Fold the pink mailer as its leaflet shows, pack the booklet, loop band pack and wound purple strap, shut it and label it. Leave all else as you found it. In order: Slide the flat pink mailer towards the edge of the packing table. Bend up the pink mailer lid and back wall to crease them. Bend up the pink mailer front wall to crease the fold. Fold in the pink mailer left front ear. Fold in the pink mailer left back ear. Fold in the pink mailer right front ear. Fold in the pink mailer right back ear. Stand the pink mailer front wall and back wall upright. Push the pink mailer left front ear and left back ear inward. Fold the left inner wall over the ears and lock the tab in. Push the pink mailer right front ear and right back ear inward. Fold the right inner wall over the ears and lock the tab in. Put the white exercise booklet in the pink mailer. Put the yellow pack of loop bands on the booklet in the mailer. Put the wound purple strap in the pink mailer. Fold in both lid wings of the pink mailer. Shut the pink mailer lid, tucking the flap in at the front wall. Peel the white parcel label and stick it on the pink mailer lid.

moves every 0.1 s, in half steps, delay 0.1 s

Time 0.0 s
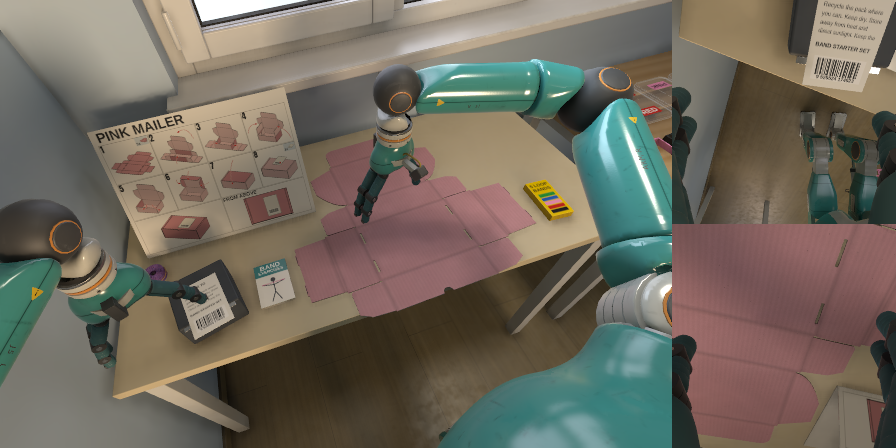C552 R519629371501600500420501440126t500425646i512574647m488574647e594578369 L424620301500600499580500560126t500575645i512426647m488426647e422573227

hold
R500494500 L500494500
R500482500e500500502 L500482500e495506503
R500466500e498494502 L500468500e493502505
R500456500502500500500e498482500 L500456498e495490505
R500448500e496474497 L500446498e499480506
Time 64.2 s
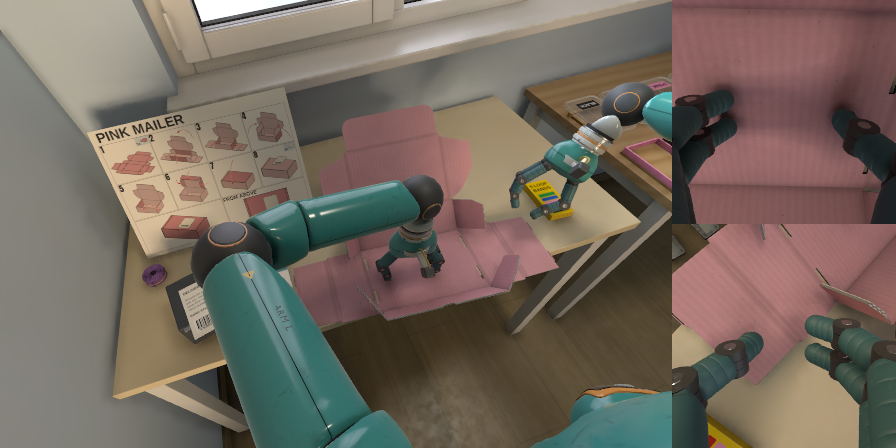C552 R591641369451583474420469552030t500476646i512523647m488523647e669586328 L528659342501600500402501481071t500544645i512456647m488457647e465582306

R500480482452554484500
R500480482454554487500
R502482482454552487500 Lt500496501
R502482480452552486500
R501484484460544488500
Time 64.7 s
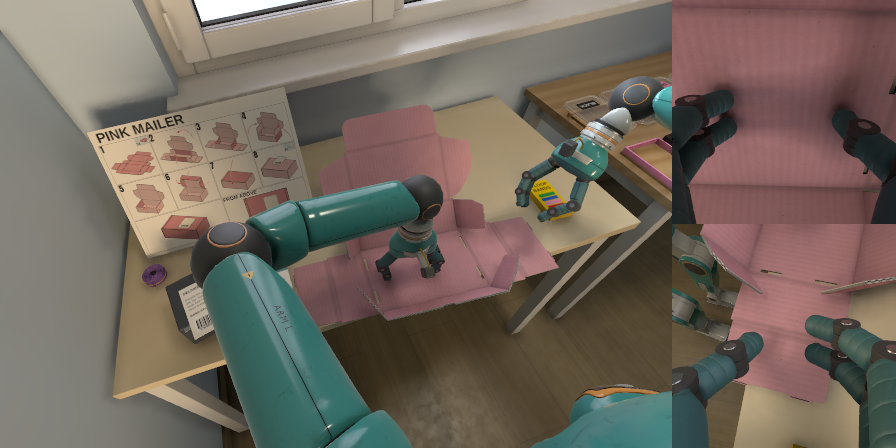C552 R591635363447577464455510589030t500476646i512523647m488523647e670582327 L528659342501600500402501481071t500544645i512456647m488457647e465583306

R502494492477524493500
R500500500493508496500 Lm500500501
Lm500500501
Li500493501m500501500
R500502502t500498501i500502501m500502501 Lm500500499
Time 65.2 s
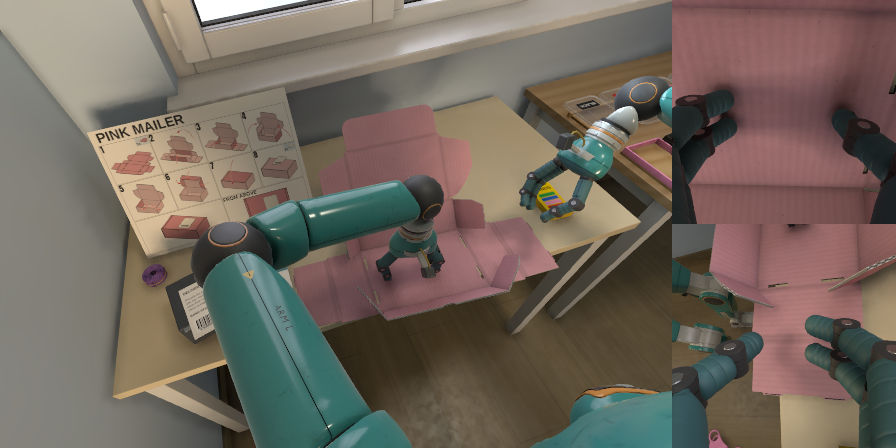C552 R592633362445574462470525592030t500476646i512523647m488523647e672581327 L528659342500600500402500481071t500544646i512457647m488457647e465582306

Rt500481503i500519503m500519503 Lm500500499
Rt500451498i500546499m500545499 Lm500500501
Rt500436486i500561491m500561491 Lm500500501
Rt500443478i500560479m500560479
Rt500465480i500539480m500539480
hold
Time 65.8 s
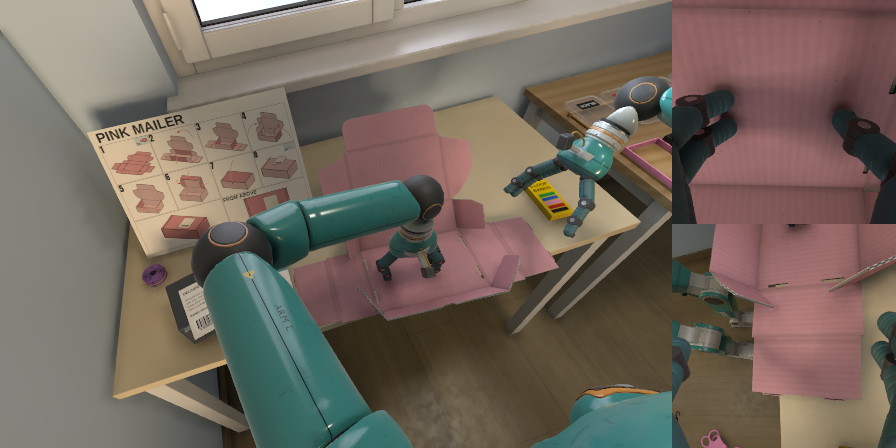C552 R592633361445574462470525592126t500414637i512583642m488583642e672581327 L528659342500600500402500481071t500544646i512457647m488457647e465582306

Rt500492493m500508494
Rt500494494
hold
R496514509499498506500
R491540525496494520500 Li500493502m500501500
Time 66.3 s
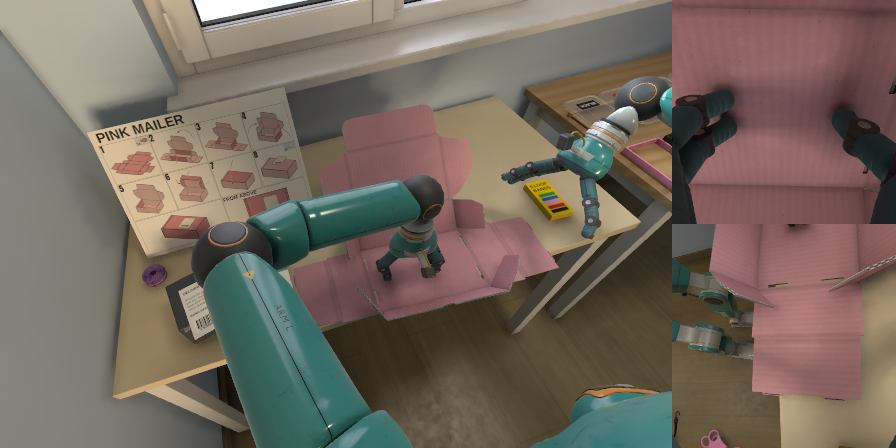C552 R592633361445574462470525592126t500398626i512602629m488602629e672581327 L528659342500600500402500481071t500544646i512457647m488457647e465582306

R485562536494492529500
R478566537496490530500
R472560529497490528500e438554516 Li500493501
R464552517497492524500 Lm500499500
R458544508498494518500
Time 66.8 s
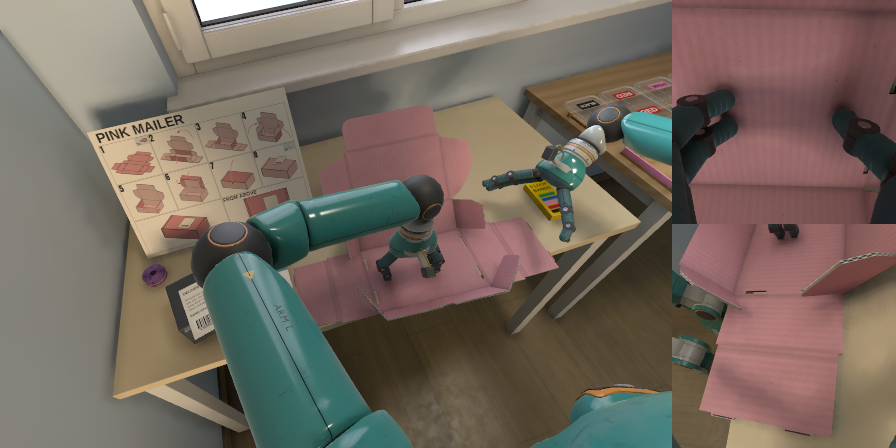C552 R586646368433558455458520588126t500398625i512602629m488602628e660596330 L529659342501600500402501481071t500545646i512457647m488457647e465582306

R451538498497496514500
R456528495498496510500
R476516497 Li500494501
hold
hold
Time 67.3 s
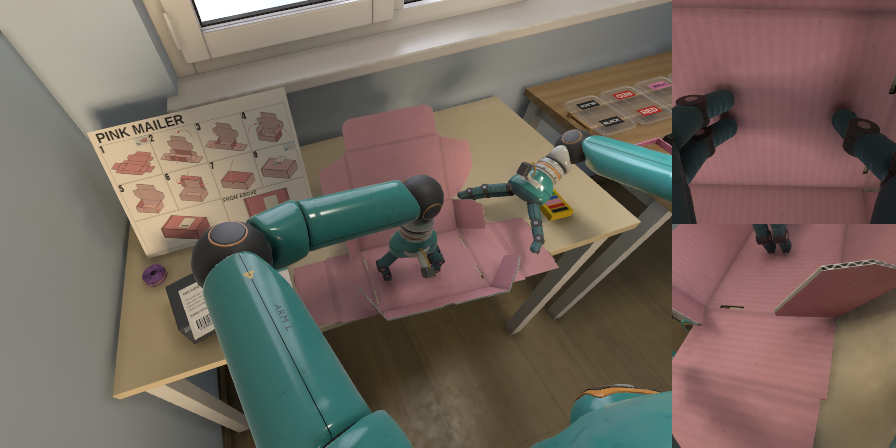C552 R576654368428549451452516586126t500398625i512602629m488602628e648604332 L528659342500600500402501481071t500544646i512457647m488457647e465582306

hold
Lt500495500
hold
hold
R502502502
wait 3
R478504496502500502500
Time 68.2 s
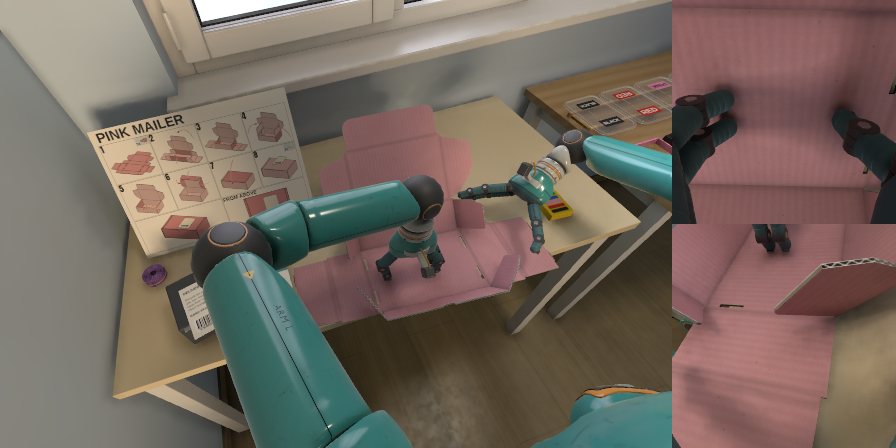C552 R576654368428549451452516586126t500398625i512602629m488602628e649604332 L528659342501600500402501481071t500544645i512456647m488457647e465582306

R459506490 Li500495501
R456508483502498502500
R467506479504498503500
R482508470507500504500 Lm500500499
R493510464511502504500e548504483
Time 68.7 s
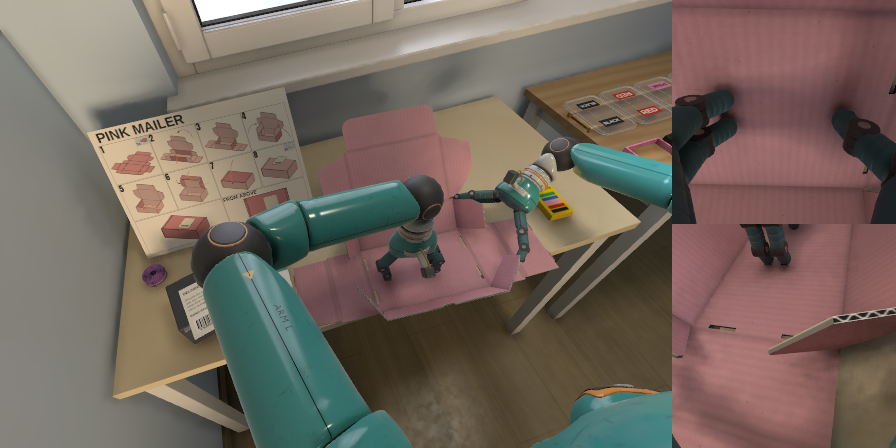C552 R568655363428549452451512586126t500398625i512602629m488602628e648606331 L528659342501600500402501481071t500544645i512456646m488457647e465582306

R498514461515506507500e560506475
R496518460518510510500e566512466 Lm500500501
R489520465520520510500e565516460 Lm500500501
R479516473516530509500e557516458
R475506483506532509500e541514467
